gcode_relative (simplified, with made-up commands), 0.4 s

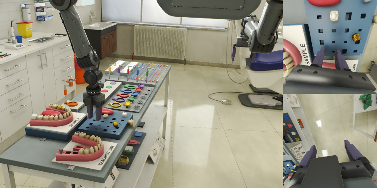R 605 -213 305, 0 0 -100, 0 -100 0, 94. L 120 476 78, 1 0 -100, -22 -98 0, 37. Base. Camera -1032 -28 690, 91 22 -37, 24 -97 3

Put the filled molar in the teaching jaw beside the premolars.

T2 G91 G1 X82.3 Y-12.4 Z2.3 A0.0 B-0.1 C9.2 S36.5
